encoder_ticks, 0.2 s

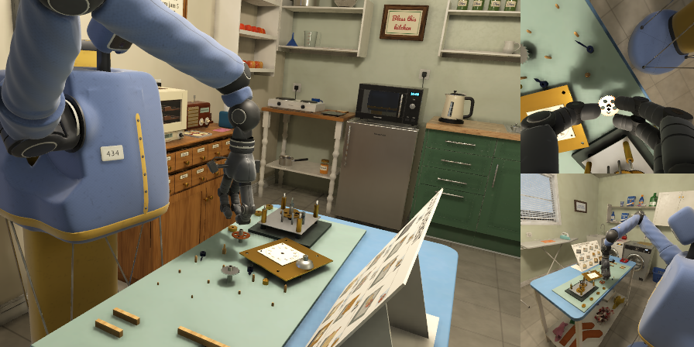R joints 127 20 -109 125 -66 25 46, 557 17 76, 0 -1 -100, -86 51 0, 18, tips 0 -21 159, 15 19 160, -15 19 160. Torso joints 454. Base. Camera 1141 -781 472, -53 81 -26, 82 57 8
3492,2271,808,3474,1302,2331,2569,18,0,-21,159,15,19,160,-15,19,160,454,0,0,2048

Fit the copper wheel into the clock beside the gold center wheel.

3481,2262,811,3472,1307,2321,2578,18,0,-21,159,15,19,161,-15,19,160,454,0,0,2048
